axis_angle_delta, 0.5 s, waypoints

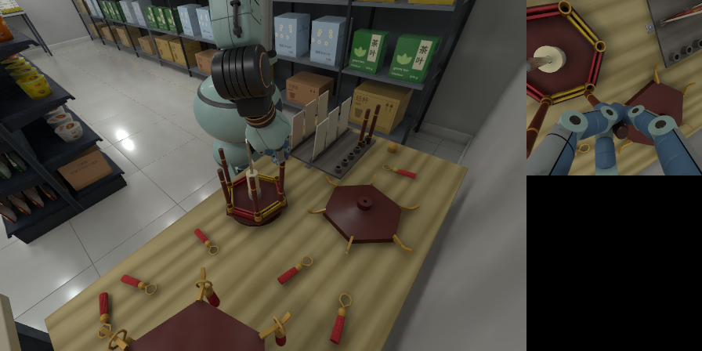R 288 -242 192, -2 38 -93, 86 47 18, 3, tips 0 4 144, -2 13 147, -6 -10 145. Base. Camera 544 -612 562, -47 55 -69, 81 59 -8

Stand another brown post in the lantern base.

position: -0.4 -0.2 0.0; rotation: 0.96 -0.28 0.00 4.8; gripper: 2.9; thumb: 0.0 1.3 -0.8; index: -2.1 -2.6 -2.1; middle: 2.8 -0.2 -1.7
